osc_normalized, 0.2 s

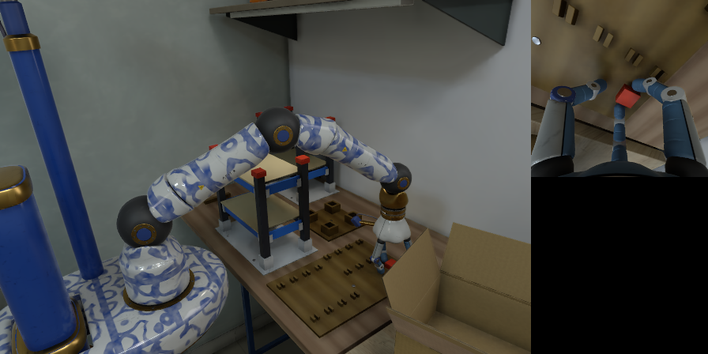R 612 -189 16, 0 0 -100, 100 3 0, 43, tips 0 -29 147, 26 15 147, -25 15 147. Base. Camera -72 -731 649, 47 79 -40, 84 -54 -7

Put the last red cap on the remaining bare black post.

[0.000, 0.000, 0.000, 0.000, 0.000, 0.000, 0.55, 0.000, 0.032, 0.000, -0.026, -0.019, 0.000, 0.032, -0.020, 0.000, 0.000, 0.000, 0.000]
